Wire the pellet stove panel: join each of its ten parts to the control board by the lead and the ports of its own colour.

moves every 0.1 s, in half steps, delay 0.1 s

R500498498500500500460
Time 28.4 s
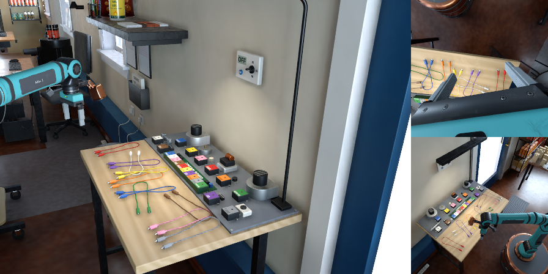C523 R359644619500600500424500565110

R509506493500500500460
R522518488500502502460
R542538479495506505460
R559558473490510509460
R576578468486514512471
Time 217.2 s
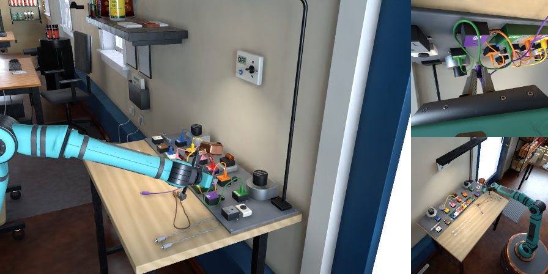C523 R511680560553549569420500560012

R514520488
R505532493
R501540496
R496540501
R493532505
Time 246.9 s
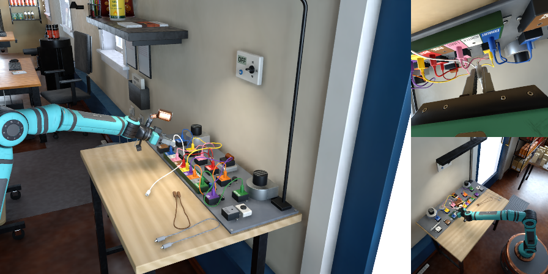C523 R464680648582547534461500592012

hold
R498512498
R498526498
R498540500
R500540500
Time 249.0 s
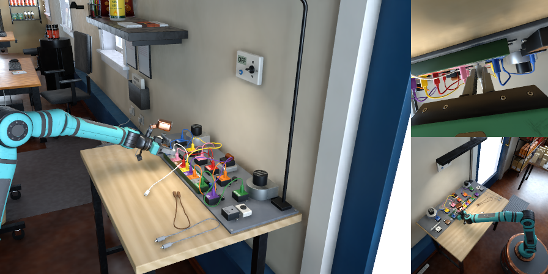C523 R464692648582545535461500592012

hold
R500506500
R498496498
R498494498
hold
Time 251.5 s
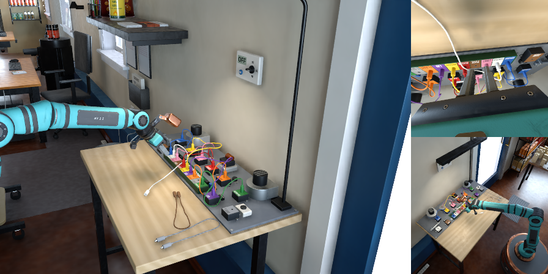C523 R457682623543583535436500577021

R493496432463470536500
R495498430462470534500
R495498430460470532500
R497500431458470532500
R497500431457472529500
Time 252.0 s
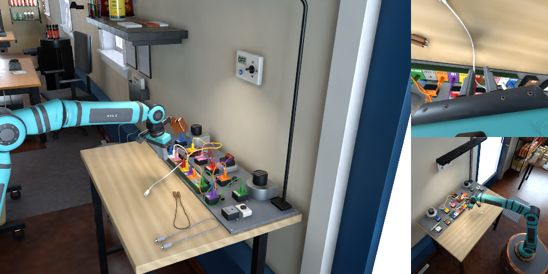C523 R455682609512598516420500560021

R498502429455472527500
R495502430453472525500
R495504430452470522500
R497504431452470520500
R497506431450472518500
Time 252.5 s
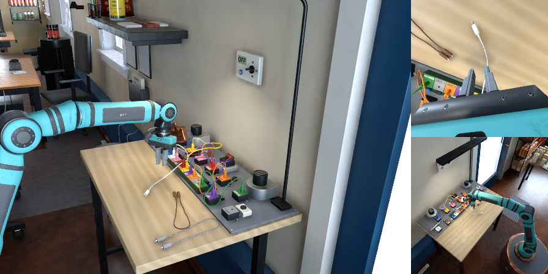C523 R455682595494599488410499543021

R497504431453474516500
R497506431460478511500
R499508435468484507500
R498508449481490503500
R497508467
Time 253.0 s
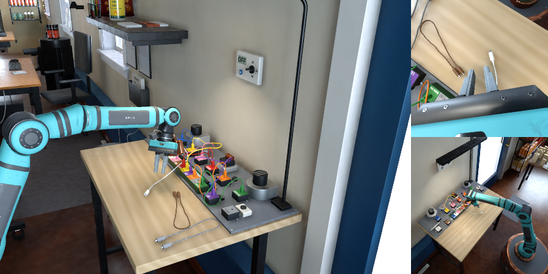C523 R454684581487589457403499526021

R499504484
hold
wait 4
R496498499
hold
hold
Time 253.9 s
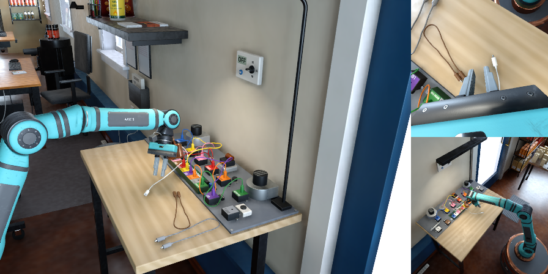C523 R454685577488587453403500524021

R498498500
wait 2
R481510505500498498500
R462524510500496498500
R443544515500494498500
R437554516500492500500
R450552510
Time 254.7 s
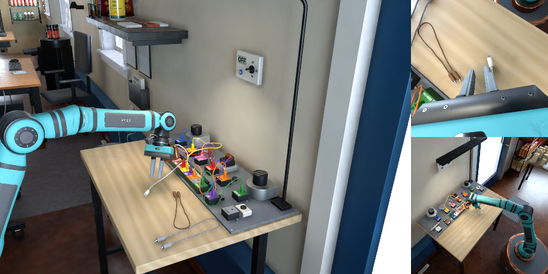C523 R449689578490588453403500522021

R469538505
R486522500
hold
hold
hold
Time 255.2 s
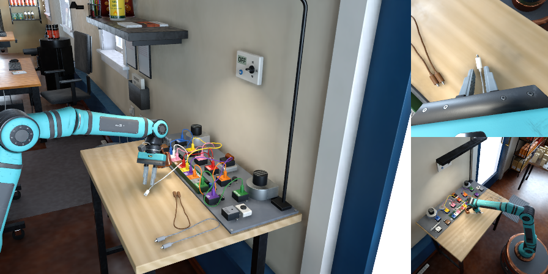C523 R443698579491587452402500520021

R496504485
R494512475
R493522468
R492526472
R495524483
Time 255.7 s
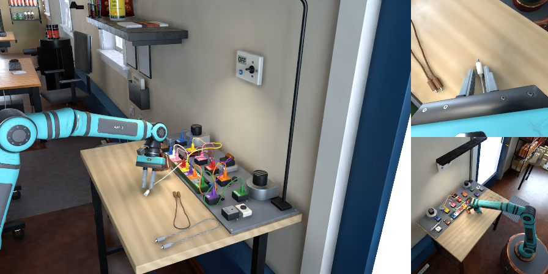C523 R442700576490588453402500520021

R495518491
R499510496
hold
hold
hold
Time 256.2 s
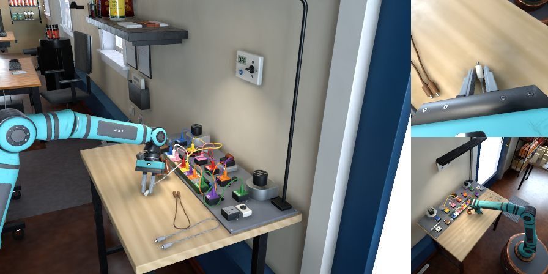C523 R442704574490588453402500520021

R498496500500500500479
hold
hold
R498498500
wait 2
R499476506
R499454516502500498500
